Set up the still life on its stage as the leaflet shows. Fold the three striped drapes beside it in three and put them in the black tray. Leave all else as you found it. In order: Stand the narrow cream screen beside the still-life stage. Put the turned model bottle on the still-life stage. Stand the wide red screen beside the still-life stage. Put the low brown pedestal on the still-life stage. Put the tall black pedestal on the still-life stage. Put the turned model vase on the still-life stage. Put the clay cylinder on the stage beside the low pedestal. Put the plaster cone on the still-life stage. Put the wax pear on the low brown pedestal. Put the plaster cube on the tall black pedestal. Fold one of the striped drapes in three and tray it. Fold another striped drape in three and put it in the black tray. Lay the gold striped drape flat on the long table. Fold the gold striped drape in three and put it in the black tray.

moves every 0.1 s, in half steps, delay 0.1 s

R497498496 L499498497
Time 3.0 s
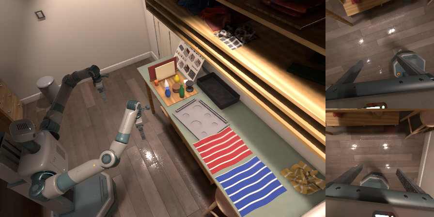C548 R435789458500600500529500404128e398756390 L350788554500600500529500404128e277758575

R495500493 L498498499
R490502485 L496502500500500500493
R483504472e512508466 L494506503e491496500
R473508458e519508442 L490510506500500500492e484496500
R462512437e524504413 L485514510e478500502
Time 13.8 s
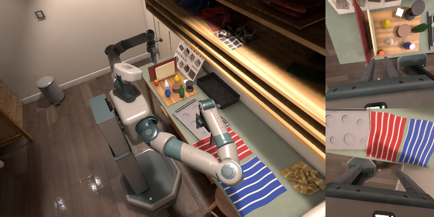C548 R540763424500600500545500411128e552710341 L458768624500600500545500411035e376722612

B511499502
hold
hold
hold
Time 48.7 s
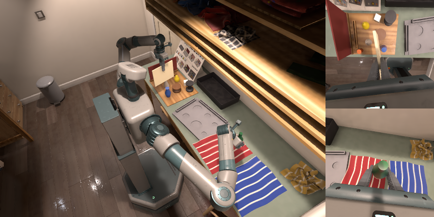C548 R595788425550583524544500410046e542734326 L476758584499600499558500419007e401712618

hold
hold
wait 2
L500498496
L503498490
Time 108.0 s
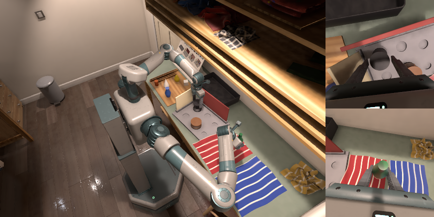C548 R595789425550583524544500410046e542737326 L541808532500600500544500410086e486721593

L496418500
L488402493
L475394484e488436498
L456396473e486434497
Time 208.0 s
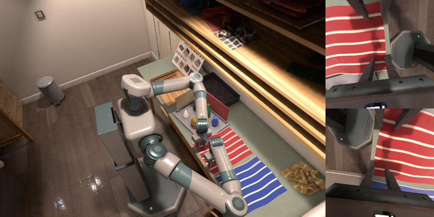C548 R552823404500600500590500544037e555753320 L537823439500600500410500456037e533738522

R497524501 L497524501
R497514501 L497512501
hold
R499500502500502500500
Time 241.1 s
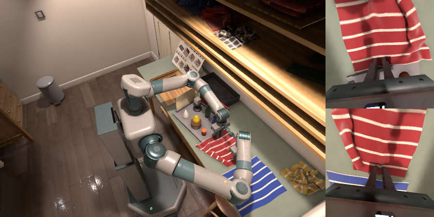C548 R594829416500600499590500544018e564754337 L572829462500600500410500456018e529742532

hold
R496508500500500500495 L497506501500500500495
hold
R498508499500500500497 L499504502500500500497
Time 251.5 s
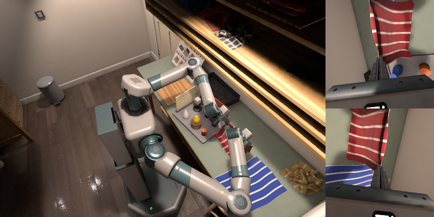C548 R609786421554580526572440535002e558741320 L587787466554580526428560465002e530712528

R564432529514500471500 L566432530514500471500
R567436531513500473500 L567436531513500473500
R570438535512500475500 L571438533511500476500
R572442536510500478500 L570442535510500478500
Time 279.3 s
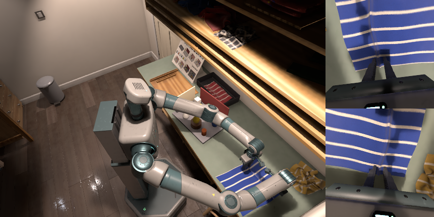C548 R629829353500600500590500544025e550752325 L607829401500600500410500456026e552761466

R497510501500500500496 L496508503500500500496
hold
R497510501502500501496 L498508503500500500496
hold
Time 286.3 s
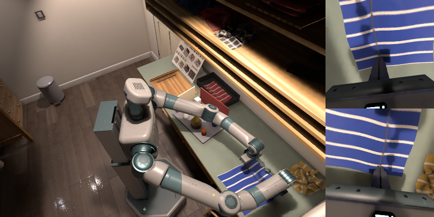C548 R629829353500600500590500544002e549752325 L607829401500600501410501456002e552761466

R506444515506502490500 L509444517503502490500
R506428517506504485500 L513430519505504487500
R509420521507504483500 L517420523507504483500
R511416525508506482500 L522418526508506482500
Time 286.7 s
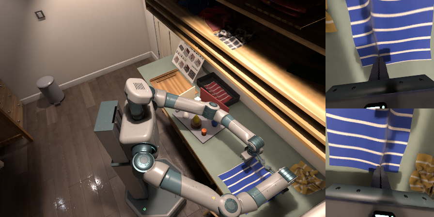C548 R631821356506600503590493542002e548750321 L609821403506600503410506458002e553759469

R515414527510506478500 L526418531509506480500
R516414532511508476500 L529418535508506477500
R516418532512508475500e487478470 L530420537510508474500
R515422534513508473500 L531422538511508472500
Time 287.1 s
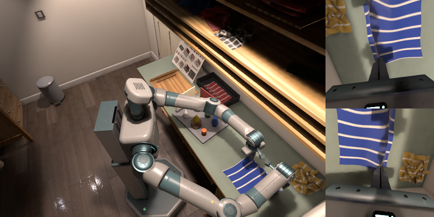C548 R633808360518598507590481538002e546746315 L613809407517598507410519461002e555753474

R518424533511508472500 L531426538511508472500
R518428533511508472500 L531428538511508472500
R518430533511508472500 L531430538511508472500e507458536
R518430533511508472500 L533430539511508472500
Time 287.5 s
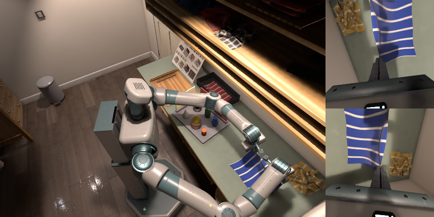C548 R636797364532594512588465533002e544743310 L618797413532594511412534467002e557747480

R517430535511508472500 L533430539511508472500
R518432533509508471500 L533430539510508474500
R518434533509508471500 L533432539509508471500
R517434535509508471500 L533434539509508471500
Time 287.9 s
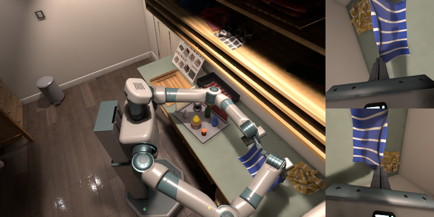C548 R640785370549586515582449526002e542742307 L625785419549586515418551474002e558739487

R517434535509508471500 L533436539509508471500
R517436535509508471500 L533436539509508471500
R518436533508508470500 L533436539508508470500
R518438533508508470500e503498504 L531438538508510470500
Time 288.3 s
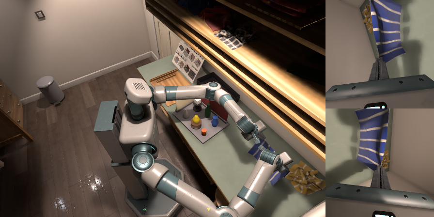C548 R643777374560578517575437520002e542742306 L629777425560578516425563479002e558736492

R519436536508508470500 L533436539508510470500
R519436536508508470500 L532438541507510472500
R519438536507508472500 L534440542507508472500
R519442536507510472500 L533442539506508473500
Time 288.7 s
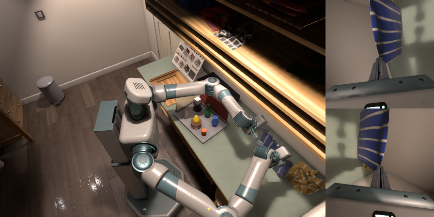C548 R646767379573567516565426515002e542741306 L635767430573567516435574486002e558732499

R516448532505508475500 L532448537505508475500
R514456528505508480500 L526456531505508480500
R509466521503506483500 L519468527503506483500
R507476516 L513476519502504488500
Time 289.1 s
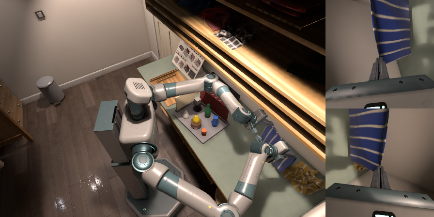C548 R649759384582556514555417509002e544742309 L640759436582556514445583491002e557730506

R502486508502502492500
hold
hold
hold
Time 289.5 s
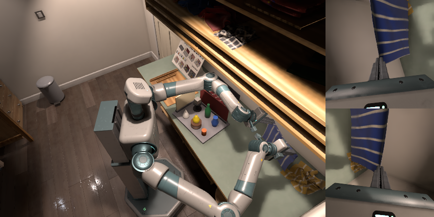C548 R650758385584553514552415508002e544742310 L642758437584553513448585491002e556730508

hold
hold
hold
R499498502
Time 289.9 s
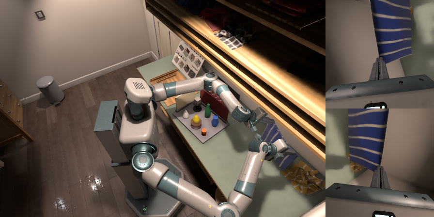C548 R650758385584553514552415508002e544743310 L642758437584553513448585491002e556730508

hold
hold
hold
hold
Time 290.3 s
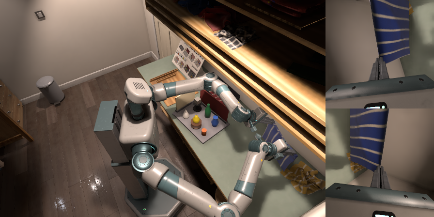C548 R650758385584553514552415508002e544743310 L642758437584553513448585491002e556730508

hold
hold
B499505502
B497512505
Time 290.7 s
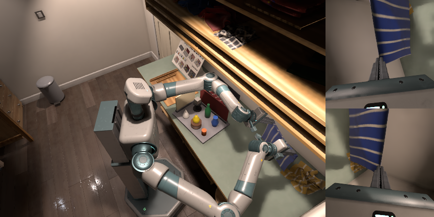C548 R650758385584553514552415508002e544743310 L642758437584553513448585491002e556730508

B494522508
B492531511
R496494507497502501500 B490540515
R495496504 B487548518
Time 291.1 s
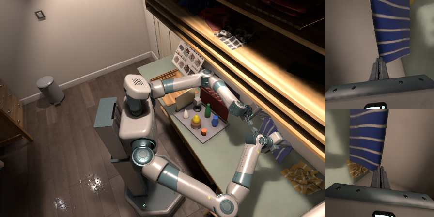C548 R648758400583553517552415509002e544743320 L638758452583553516448585490002e552730519

B485554520
B484560522
B483565525
B481568526
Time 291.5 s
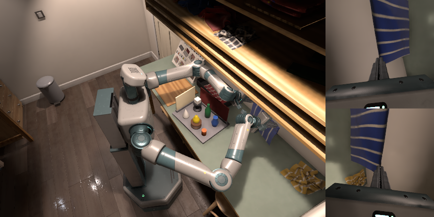C548 R642758436582554521552416513002e544742348 L630758487582553521449585487002e541730546

B480570527
B480572527
B481572527
B481570526
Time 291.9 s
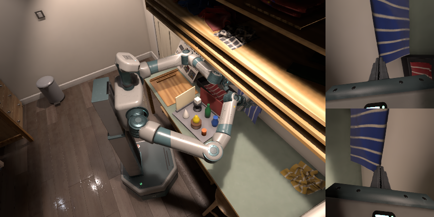C548 R632758480580554527551416517002e541742384 L616758530581553527450585483002e523730582

B482567526
R498498499 B483563524
B484558522
B486552520
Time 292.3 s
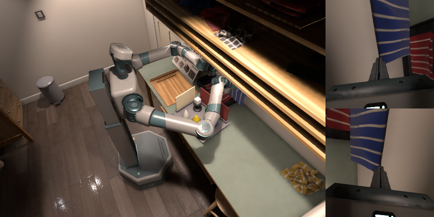C548 R620758521578554532550416520002e535742420 L600758570578553532451585480002e503730615

B488545517
B490537514
B493528511
B495519507
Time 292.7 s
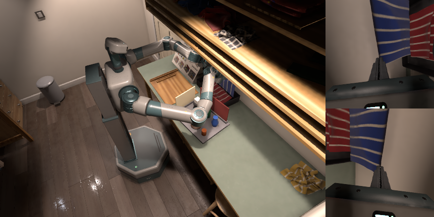C548 R610757548577554536549416523002e530742444 L588758595577553536452585477002e488730637

B498509503
hold
hold
hold
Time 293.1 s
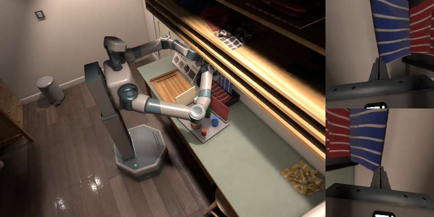C548 R608758552576554536548416523002e528742450 L586758599577553536452585477002e484730643

hold
hold
hold
hold
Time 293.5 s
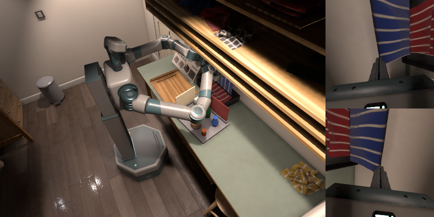C548 R608758552576554537548416523002e528742450 L586758599577553537452585477002e484730643

hold
hold
hold
hold
hold
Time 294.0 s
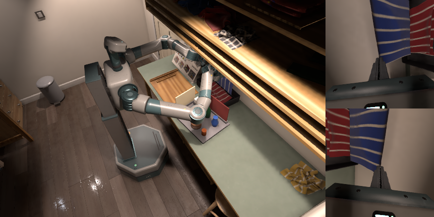C548 R608758552576554537548416523002e528742450 L586758599577553537452585477002e484730643

R494500499 L494500499
R489502499 L488504498
R479508497499500502500 L479508497499500502500
R472512496 L471512495
R462518495498498503500 L462516495498498503500
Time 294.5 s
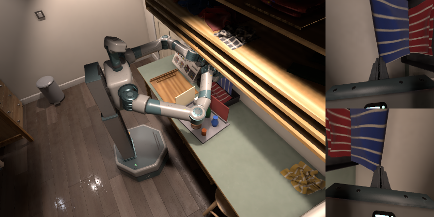C548 R607759551576554536549416523002e528743449 L584759599576553536452585477002e484730643

R454522492 L454522492498498503500
R448526491495498504500 L446526490497498505500
R446530490495498504500 L444530489497498505500
R448538491496498507500 L447536488496498507500
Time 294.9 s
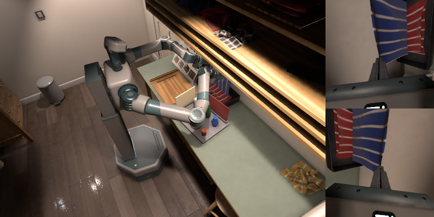C548 R600762550575556536550417524002e527745447 L577762597575555536450583476002e483732645

R453546490495498509500 L451546489495498509500
R462554490493500512500 L460554489495498513500
R474558492492500514500 L471558491494500515500
R493558501491500516500 L489558499491500516500
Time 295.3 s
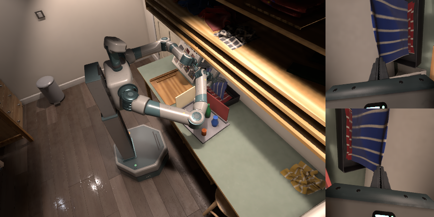C548 R593770549572560535554420527002e526747444 L570770596572560536447580473002e482736646

R511552509491500516500 L508554507491500516500e498520499
R527544517491500516500 L528546516491500516500e504508493
R537540521492500514500 L537542521491500516500e506506490
R541540521494500515500 L540540523492500514500
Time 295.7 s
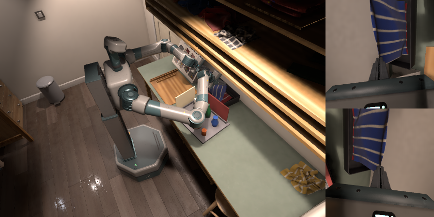C548 R595778550566568532561426530002e527749447 L572778596566567533440574470002e481739646

R538540522495500513500 L540540523492500514500
R538542522493500512500 L538542522492500514500
R537542521493500512500 L538544522493500512500
R539542520493500512500 L538544522493500512500
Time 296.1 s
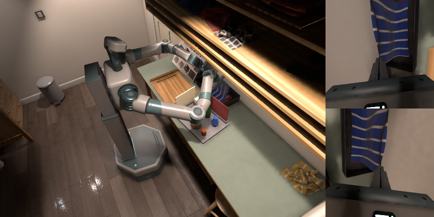C548 R602785553561574530566432533002e528749454 L579785600560574530434567467002e482741644

R538542519493500512500 L538544522493500512500
R537544521493500512500 L538542519493500512500
R537544521493500512500 L537542521493500512500
R535542520493500512500 L535542520493500512500
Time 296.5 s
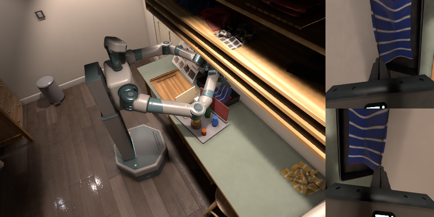C548 R608792556555579527571439535002e530749463 L585792603555579527429561465002e484743641

R533538519493500512500 L535540520494500510500
R530534517494500510500 L530536517494500510500
R524528514496500507500 L524528514496500507500
R519520511497500505500 L517520510497502505500
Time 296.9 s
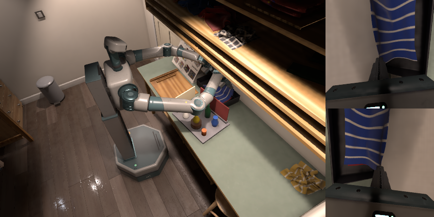C548 R614799559549583525575445537002e530749472 L591799606549583525426555462002e486745637

R513512505 L512514507498502503500
hold
R502502501
hold
